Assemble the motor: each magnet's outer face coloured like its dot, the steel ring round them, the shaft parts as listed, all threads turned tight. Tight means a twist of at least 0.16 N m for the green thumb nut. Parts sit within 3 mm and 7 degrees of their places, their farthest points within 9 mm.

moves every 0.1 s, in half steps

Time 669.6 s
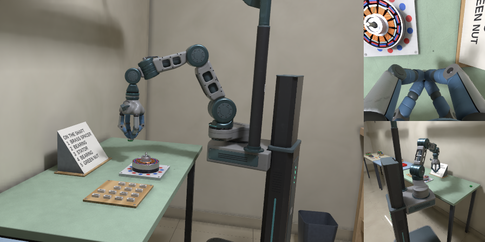C510 R454585629499600501449499586006t500488656i512500655m500513656r487500655e522495637

R559500409
R558502411
R555504414
R548506425
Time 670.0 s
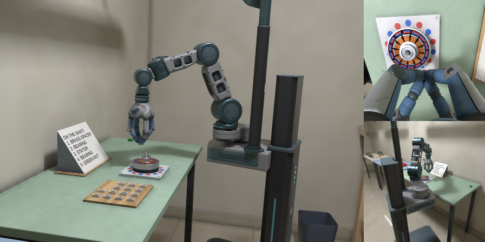C510 R465585612499600501449499586006t500488656i512500655m500513656r487500655e530493630

R537508442e525502471
R524512462
R512516481
R504516495
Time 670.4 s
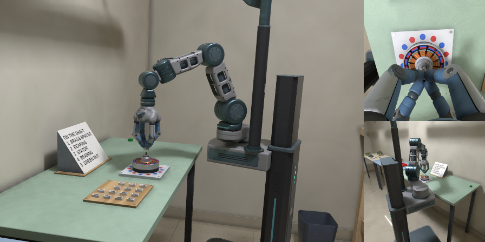C510 R472588601499600501449499586006t500488656i512500655m500513656r487500655e534493625

R500508500498500499500
hold
hold
hold
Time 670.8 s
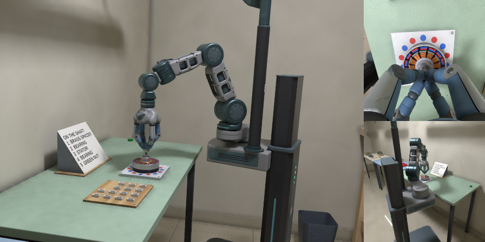C510 R472589601500600500449500586006t500488656i512500655m500513656r487500655e533494625

hold
R501506503
R501514503
R500516500
R500516500
